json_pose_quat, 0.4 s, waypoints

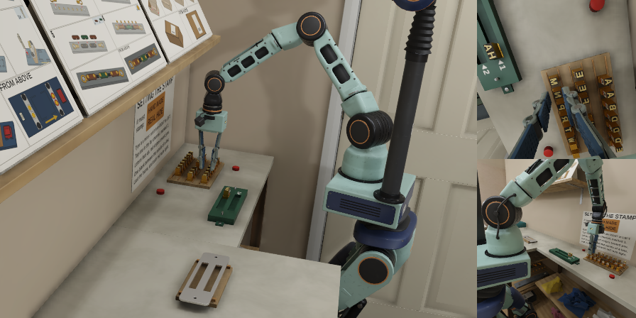R 543 24 896, 0 0 -100, 98 21 0, 24. Base. Camera -293 1864 1665, 34 -87 -35, -91 -40 10
{"arm": {"position": [0.543, 0.024, 0.896], "rotation": [0.000, 0.627, 0.779, 0.000], "gripper": 0.024}, "base": [0.000, 0.000, 0.000]}

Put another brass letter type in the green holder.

{"arm": {"position": [0.544, 0.024, 0.873], "rotation": [0.001, 0.627, 0.779, 0.000]}}
